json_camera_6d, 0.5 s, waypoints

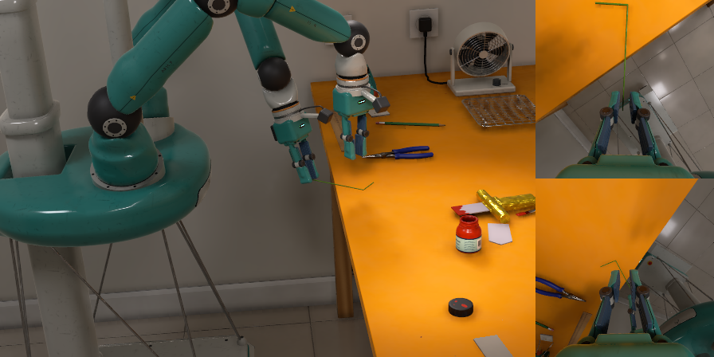R 180 -59 1837, 7 92 38, -83 27 -48, 16. L 89 -9 1963, 32 92 20, -57 36 -74, 16. Camera 766, -7 -92 -38
{"right": {"position": [0.180, -0.059, 1.837], "rotation": [0.547, 0.284, -0.787, -0.834, 0.266, -0.483], "gripper": 0.016}, "left": {"position": [0.089, -0.009, 1.963], "rotation": [0.757, -0.126, -0.642, -0.568, 0.361, -0.740], "gripper": 0.016}}

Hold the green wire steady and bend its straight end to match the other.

{"right": {"position": [0.180, -0.060, 1.837], "rotation": [0.547, 0.284, -0.787, -0.834, 0.266, -0.483], "gripper": 0.016}, "left": {"position": [0.090, -0.002, 1.966], "rotation": [0.757, -0.128, -0.640, -0.566, 0.360, -0.742], "gripper": 0.016}}
